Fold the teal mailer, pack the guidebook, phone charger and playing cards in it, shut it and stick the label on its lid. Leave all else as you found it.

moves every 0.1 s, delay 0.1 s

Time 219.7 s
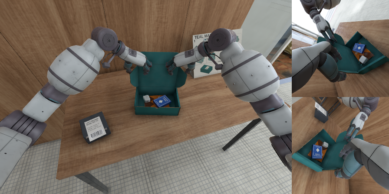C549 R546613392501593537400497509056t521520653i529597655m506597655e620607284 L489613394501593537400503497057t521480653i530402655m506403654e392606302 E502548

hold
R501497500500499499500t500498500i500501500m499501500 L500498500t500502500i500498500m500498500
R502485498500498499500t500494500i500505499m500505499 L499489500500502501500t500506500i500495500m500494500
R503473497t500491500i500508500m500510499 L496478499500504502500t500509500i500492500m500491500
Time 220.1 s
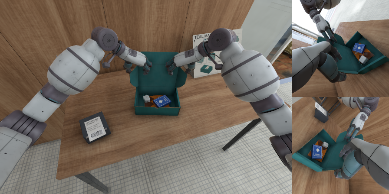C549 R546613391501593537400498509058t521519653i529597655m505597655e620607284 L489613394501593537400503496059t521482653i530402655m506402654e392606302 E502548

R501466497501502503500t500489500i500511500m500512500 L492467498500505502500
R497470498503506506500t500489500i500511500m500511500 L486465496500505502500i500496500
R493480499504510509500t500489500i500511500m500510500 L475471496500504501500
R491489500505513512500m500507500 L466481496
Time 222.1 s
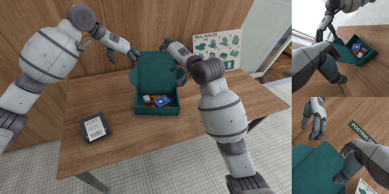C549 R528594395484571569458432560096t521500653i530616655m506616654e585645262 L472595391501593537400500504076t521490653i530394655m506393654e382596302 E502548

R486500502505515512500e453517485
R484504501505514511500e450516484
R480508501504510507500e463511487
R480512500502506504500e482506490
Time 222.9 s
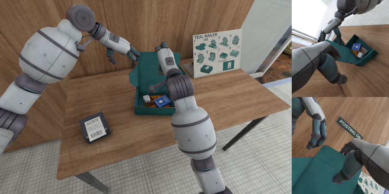C549 R517598393490560579492420560096t521500653i530616655m506616654e565654251 L472596391502593537400500504076t521490653i530394655m506393654e382596302 E502548

R498509458e534502472
R498513461i501497500e520505467
R498517470i501496500e507507467 Lm499498501
R499518479i501495500e502507471
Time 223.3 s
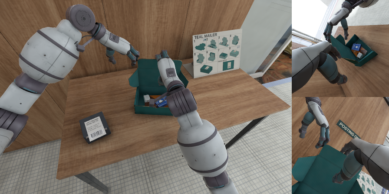C549 R517601377490560579493420560097t521500653i530619654m506616654e577655240 L472596391502593537400500505076t521490653i530394655m506394654e382596302 E502548

R500518485e502505475
R502520488i500496501
R502521491
R502524495i499493502
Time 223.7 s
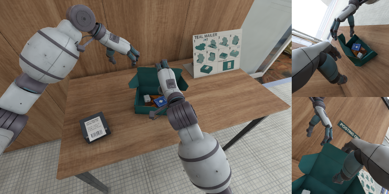C549 R517607370489560579492420559097t521500653i531619653m506616654e577657229 L472596391502593537400500504077t521491653i530394655m505393655e382596302 E502548

R501525499i499491502 L500500501
R500525503
R500524505i499492501m500499500
R500524508i500490501
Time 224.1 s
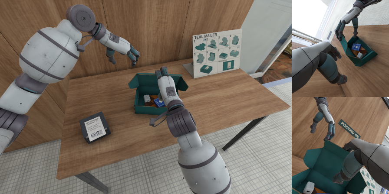C549 R517615368489560580492420559098t521500653i530619654m506618654e576658222 L472596391502593537400500504077t521491653i530394655m505393655e382596302 E502548

R501525511i500488501m500495500
R501524514i500486502m500494501
R501520513i500486502m500493501
R500513509m500490502
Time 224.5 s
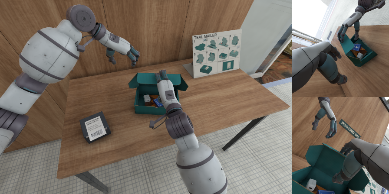C548 R517620370489558581492418557100t521500653i530619654m506621653e574659220 L472595392502593538400500504077t521491653i530394655m505393655e382596303 E502548

R500504504i500485502m500487502
R500494502i500485501m500485502
R500486502m500485501e514495520
R500480504e514495524
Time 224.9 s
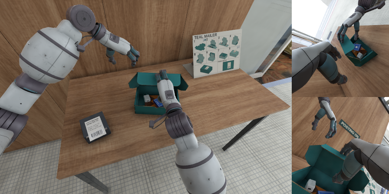C549 R517619370489558581492418557095t521500653i530613655m506617655e574659220 L472596391502593537400500504077t521491653i530394655m505393655e382596303 E502548

R501475505i500495500
R501471505i500499500m500502500
R500470506i500502500m500507500
R500474507i500504500m500508500
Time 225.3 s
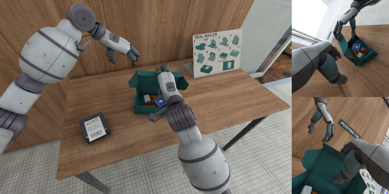C549 R517609371489560579492420560087t521500653i530606655m506608655e577657229 L472595391501593537400500504077t521491653i530394655m505393655e382596302 E502548

R500485505i500507500
R500495502i500507500
hold
Ri500503499
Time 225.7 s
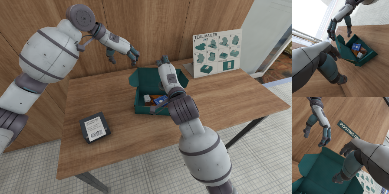C549 R517603373489561579492421560094t521500653i530613655m506615655e578656236 L472596391502593537400500504077t521491653i530394655m505393655e382596302 E502548

R500500500t500501500i500503499
R507496503497497499500t500504500i500499500m500496500 L502500502498497498500
R519490507493492498500t500505500i500495500m500495500 L506498505495492495500
R530484511489489496500t500505500 L509497507493487492500
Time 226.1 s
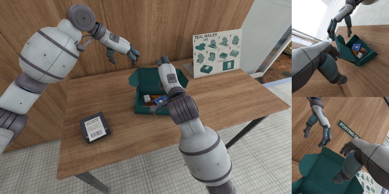C549 R518602373489562578491421561094t521501653i530616654m506615655e580655237 L472595391502593537400501503077t521491653i530394655m505393655e382596302 E502548

R536483512487487496500t500505500i500496500m500495500 L511497507492486491500
R535482512486486496500t500505500i500495500m500495500 L510497506493486491500
R533483513485485495500t500502500i500498500m500499500 L508496506493486491500
R529486515485485495500t500506500i500496500m500499499 L508497506493486491500
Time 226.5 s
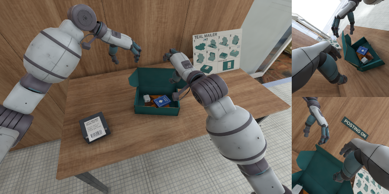C549 R530597377481574564477433570081t522507653i530610655m506608655e609638252 L476594393507596527402511484077t521491653i530394655m505393655e385598303 E502548

R527489518485486496500t500502500i500498500m500499500 L508497506493486491500
R525492520485486496500t500503500m500498500 L509498507493486491500
R524493522486486496500t500499500 L508498507493485490500
R522496523486486496500 L508501507492486490500
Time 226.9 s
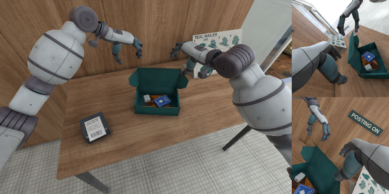C549 R541593383476587544458450576075t522511653i530606655m506607655e629615264 L479593396514597519409520463077t521491653i530394655m505393655e388601303 E502548

R521499523486486496500 L508504507492486491500
R518505522487488496500 L508508508493487492500
R514514519490490497500 L507515508495488493500
R508523515493494498500 L505522507497492495500
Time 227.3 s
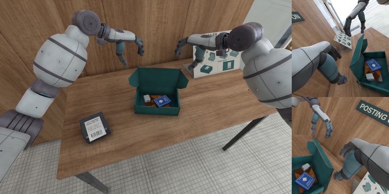C549 R550593391475594522442467574076t522510653i530606655m506606655e633601275 L483594398523597512421526444077t521491653i530394655m505393655e391605302 E502548

R505527510 L503526505
R502527507 L501526505
R500529505500500500500 L500527504500500500500
R500529505 L500526505
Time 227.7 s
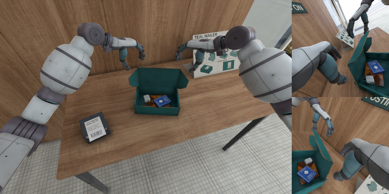C549 R552603395475596514437473573076t522510653i530606655m506606655e630602277 L485604401526596510427527438077t521491653i530394655m505393655e393610299 E502548

R500530505 L500528505
R500522504 L500521504
R500512502
R501502500 L500502500
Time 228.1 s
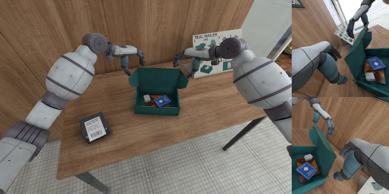C549 R552614397475596514437473573076t522510653i530606655m506606655e628606275 L485614403527596510427527438077t521491653i530394655m505393655e394614297 E502548

hold
hold
R494501495501497499500 L505501494501503500500
R488502490501496499500 L510502488501504500500
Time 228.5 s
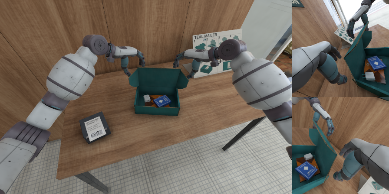C549 R552614397475596514437473573076t522510653i530606655m506606655e628606275 L485614403526596510427527438077t521491653i530394655m505393655e394614297 E502548

R486502488499503501500 L511503486499497500500
R489502489497512502500 L509502488497488499500
R490503490496518503500 L509503489496483498500
R488504490498518503500 L512504488497482497500
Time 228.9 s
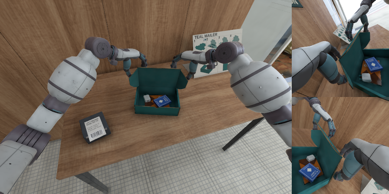C549 R548615393475596514441473576076t521510653i530606655m506606655e629608273 L489615398526596511430526434077t521491653i530394655m505393655e394617294 E502548

R485504490500514503500 L514503488500485497500t501500501
R484504490503509501500 L515504488503491498500t502499501
R486504489507499499500t502501500e502506490 L513503487507502500500
R489504487510490497500t503501500 L509505486510510502500t504498501
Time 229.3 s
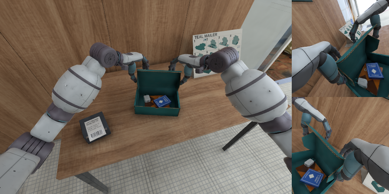C549 R543617390475595518457473586077t520509653i530606655m506606655e627613269 L493617394527595514444527422078t519492653i530394655m505393655e396623290 E502548

R492505484512486496500 L505506484513514503500
R493508482513487496500t504502501 L504509481514513502500t504498500
R494510481515489496500 L503511479515511502500t504497500
R495512481515490496500t505502501 L503513480516510502500
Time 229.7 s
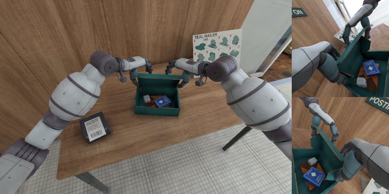C549 R539618385477593528445463575077t519509653i530606655m506606655e631613263 L496618389527593524434536434078t520492654i530394655m505393655e391625284 E502548

R496515481516493496500t504503500 L502515481516508501500t504498500
R498517483516496497500t504503500 L501517482516505500500t504498500
R499519484516498498500 L500519483516503500500
R500517485515498498500 L499518485515501499500
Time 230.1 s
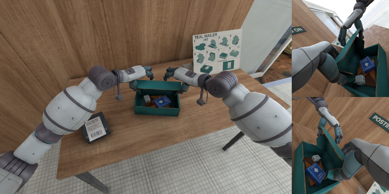C549 R537624377478585547433452557076t522510653i530606655m506606655e636616251 L496624381529585543425548454077t522491653i530394655m505393655e384628273 E502548

R500512490509499499500 L499512490510500499500
R499505497504500500500 L500506496t502498500
Rt501502500 L501501501501500500500
R500502501
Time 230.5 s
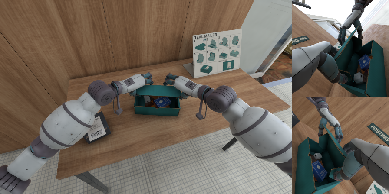C549 R537628374479578559431445548076t523510653i530606655m506606655e637619243 L496628377530578555425555463077t522490653i530394655m505393655e382632264 E502548

Rt500502500
Lt501499500
R505499501499501500500t500497500i500503500m500503500 L500501501t500502500i500496500m500497500
R514495502497502500500t500495500i500505500m500505500 L499502500t500507500i500492500m500494500
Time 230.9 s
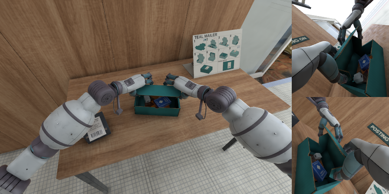C549 R537628373479578559432445548075t523511653i530607655m506606655e637619243 L496628377530578555425555463076t523490653i530394655m505393655e382632264 E502548

R517492503494505500500t500494500i500505500 L498502500t500509500i500492500m500493500
R514491502490510500500i500502500 L498502499t500508500i500494500
R507492500486513499500t499498500 L498503499
R504492500485514499500t499500500 L497503499
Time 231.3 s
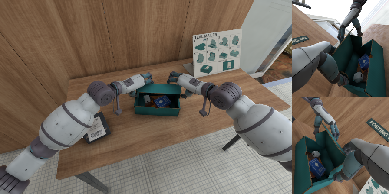C549 R542626374483583554435449557086t522505653i530611655m506611655e637618243 L495628377530578555425555463093t522499653i530385655m505386655e381632263 E502548

R502491500485514499500 Lt501499500i500499500
R502493500485513499500 L499502499t501492501i500504501m501502500
R502492500485513499500 Lt501488501i500508501m501503500
R502493500485513499500 Lt500487501i500510501m500504500
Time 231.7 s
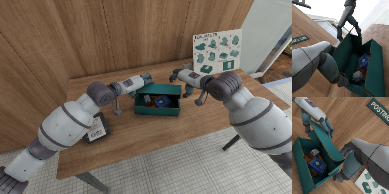C549 R545623373492592538448464577086t521505653i530611655m506611655e631622250 L494629377530578555425555463095t521500653i530382655m506386655e381631263 E502548

R502493500485514499500 Li500509501
R502493501485513498500 Lt500495500i500507500m500503499
R502493501484513498500 Lt500499500i500505500
R503493501484513499500 Lt500501500i501504500m500501500
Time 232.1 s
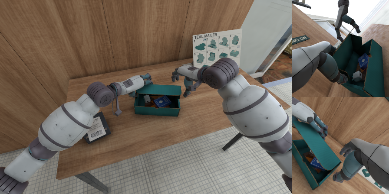C549 R546621372498598518464482591086t521505653i530611655m506611655e625621261 L494629377530578555425555462081t521490654i529387655m506390655e381632263 E502548

R503493501485513499500 Lt500502499i501503500m500499500
R503494501485513499500 Lt500503499i501502500
R501494501485513499500 L500500500m500499500
R501494501485513499500 Li500501500m500499500
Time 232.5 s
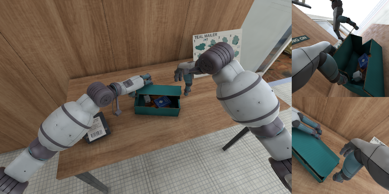C549 R547618371500600497481503598086t521505653i530611655m506611655e619618273 L494629377530578555425555462084t521493653i530387655m506390654e381632263 E502548

R499494501485513498500e488484528 Lt501501500
R497494501485513498500e497474529 Lm500499500
R486495501487511499500e502466530
R470497502491508500500e500464530
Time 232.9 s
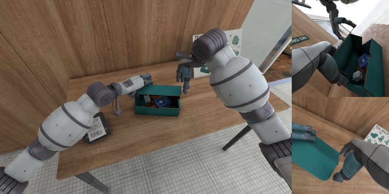C549 R547616371499597476500524597086t521505653i530611655m506611655e615612284 L494629377530578555425555463086t520495653i530386654m506390654e381632263 E502548

R455499502495504500500e495464531
R447500502498502500500e491464531
R454504499e493470525
R468508493e497483513
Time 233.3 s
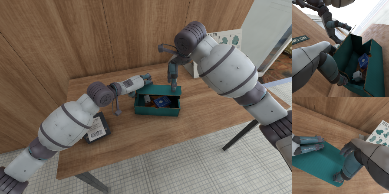C549 R531615371498595467508533594086t521505653i530611655m506611655e613598296 L494629377530578555425555463087t520495653i530386654m506389654e381632263 E502548

R484510491 Li500501500
hold
hold
R500500500
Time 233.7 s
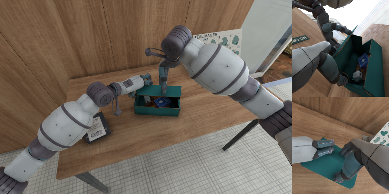C549 R523617369498595468508532594086t521505653i530611655m506611655e612593300 L494629377530578555425555463087t520496653i530387654m506389654e381631263 E502548

hold
Rt500501500i500498500m500498500 L499499501
R501501501499500500500t500505500i500495500m500495500 L492492504
R501501503t500508500i500492500m500491500 L483485507
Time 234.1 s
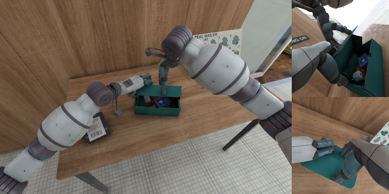C549 R523617369497595468508532594085t521505653i530610655m506610655e612594300 L494629377530578555425555463088t521496653i530387654m506389654e380631263 E502548

R500502502504500500500t500511500i500490500m500489500 L478484508498501501500t500500501i500501500m500498500
R499504499510500499500t500512500i500489500m500488500 L478488506496502503500t500503500i500499500m500497500
R499506496514500499500t501511500i500489500m500488500 L479489505495502504500
R500507495514500499500t501511500i500495500m500500499 L480489504495503504500
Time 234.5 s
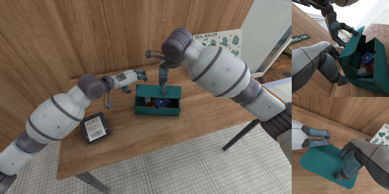C549 R523618370498597475508525596065t521514653i530598655m506600655e613594298 L486623379529581552423552462089t521497653i530387654m506387654e374624266 E502548

R500509496516500499500t501504500i500499500m500499500 L477493503492504506500
R500510497518500499500t500502500i500499500m500499500 L473496501489506508500
R500510498518500499500t500502500i500498500m500497500 L472499500486507510500
R500509499517500499500e512507484 L474500499486507511500
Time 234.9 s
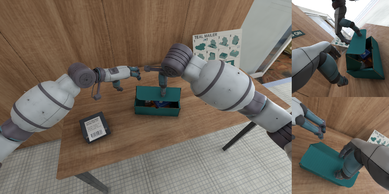C549 R523621369500600497508503600060t521516653i530594655m506597655e618598293 L476621380524588540417540462092t521498653i530386654m506386654e366613271 E502548

R500509500515500499500 L475500499486507511500
R500508500515500499500 L475501498486508510500
R500508500514500499500 L474502498485507510500
R499507500514500499500 L474501498485507511500
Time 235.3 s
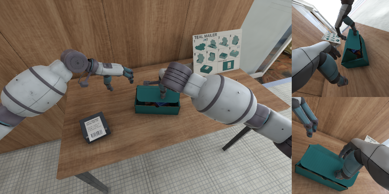C549 R523624370501599515508485598057t521517653i530593655m506596654e622601287 L466622378515596523409523465092t521498653i530386654m506386654e362602278 E502548

R500506501513500499500t501506499i500496499m500496499 L475501499485507511500
R500506500512500500500 L477501499487507510500
R501505500508500500500t501505500i500496500m500496500 L487501500492504506500
Rt500504500i500497500m500497500
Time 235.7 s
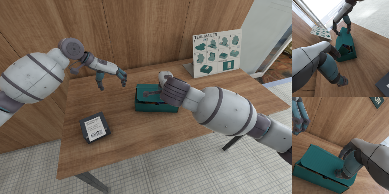C549 R523626371502594534508466594049t521521653i530589654m506592654e624605282 L455622376501600502404502473092t521498653i530386654m506386654e363595285 E502548

Rt500504500i500499500 L501501500499500501500
R499501501t500502500i500504500m500501500 L500501500
Rm500502501
R500500500t500501501
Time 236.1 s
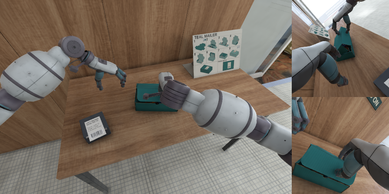C549 R523626371503594535508465593047t521523653i530590654m506591654e624605281 L455622376500600501404500473092t521498653i530386654m506386654e364595286 E502548

Rt500502501
hold
hold
hold
R500509497507500499500 L500500500
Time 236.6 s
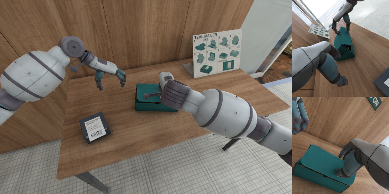C549 R523626370503594535508465593048t521524654i530592654m506592655e624605281 L455622376500600501404500473092t521498653i530386654m506386654e364595286 E502548

R499516492513500499500t501502499 L499500500499501500500
R499521488517500499500
R499519489518501499500e504518477 L500499500
R499521491517501499500 L500500500
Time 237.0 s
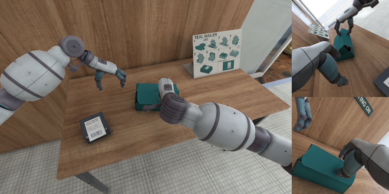C549 R523631368504586550507450586047t521525653i530592654m506592655e625610275 L454622376500600500404500474092t521498653i530386654m506386654e364595287 E502548

R499519493515500499500t501500500
R500514496510500499500
hold
Rt501499501
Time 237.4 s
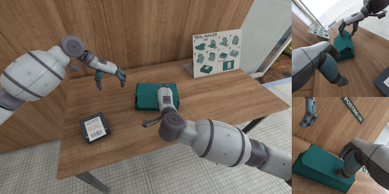C549 R522636366505577564506436576047t522525653i530592654m506592655e626616268 L454622376500600500404500474092t521498653i530386654m506386654e364595287 E502548

hold
hold
hold
L514502515499502500500t500502500i500497500m500497500
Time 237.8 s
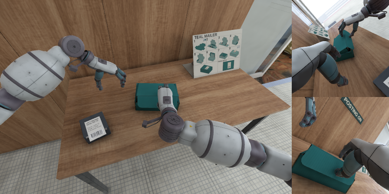C549 R522636366506577564506436576048t522524654i530592654m506592655e626616268 L454622376500600500404500474092t521498653i530386654m506386654e364595287 E502548

L527503530498504500500t500506500i500494500m500494500
R500501501t500500499 L539504542497506500500t500509500i500491500m500491500
L541503545498507500500t500510500i500491500m500489500
L543504545498507500500t501510499i500490499m500489500
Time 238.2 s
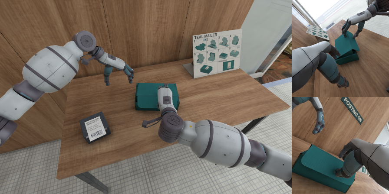C549 R522636366506577564506436576048t522523654i530592654m506592655e626616268 L463623386501600497402500478103t521504653i530380654m506381654e375596297 E502548

Rt500501500 L541503544498506500500t501510497i500490497m500489498
L542503544498506500500t500510495i500490495m500489496
L542503544498506501500t500509495i500492495m500491495
L545505542498506501500i500494497m500495497
